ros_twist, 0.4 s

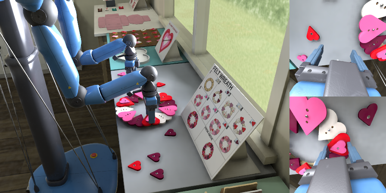R 454 -166 40, 0 0 -100, 10 -99 0, 61. L 379 180 66, 0 0 -100, -27 -96 0, 90. Base. Camera 392 -1194 795, 3 85 -53, 100 -7 -4

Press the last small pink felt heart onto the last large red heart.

right_twist: {linear: {x: -0.007, y: -0.028, z: 0.060}, angular: {x: 0.00, y: 0.00, z: 0.00}}
right_gripper: {position: 0.061}
left_twist: {linear: {x: -0.047, y: 0.120, z: 0.006}, angular: {x: 0.00, y: 0.00, z: -0.79}}
left_gripper: {position: 0.070}
cmd_vel: {linear: {x: 0.000, y: 0.000}, angular: {z: 0.000}}
